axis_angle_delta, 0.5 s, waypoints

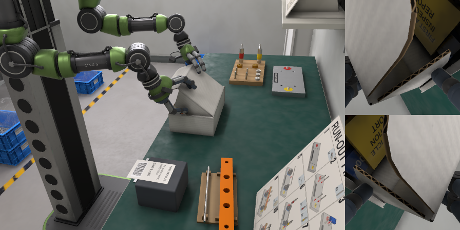R 486 -5 932, 58 62 -53, 16 56 82, 66, tips 0 -43 145, 12 40 146, -12 41 147. L 485 197 931, 59 -61 -53, -16 56 -81, 66, tips 0 42 146, 12 -41 147, -12 -40 147. Base. Camera 751 -895 1417, -29 81 -51, 95 30 -7

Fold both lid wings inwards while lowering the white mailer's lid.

right position: -0.1 0.0 0.0; rotation: 0.45 -0.25 -0.86 0.2; gripper: 6.2; thumb: 0.0 0.3 0.0; index: 0.0 -0.1 0.0; middle: 0.0 0.0 0.0
left position: -0.4 2.4 2.3; rotation: -0.52 0.21 0.83 6.9; gripper: 6.8; thumb: 0.0 0.0 -0.1; index: 0.0 -0.2 0.0; middle: 0.0 -0.2 0.0
base: 0.0 0.0 0.0
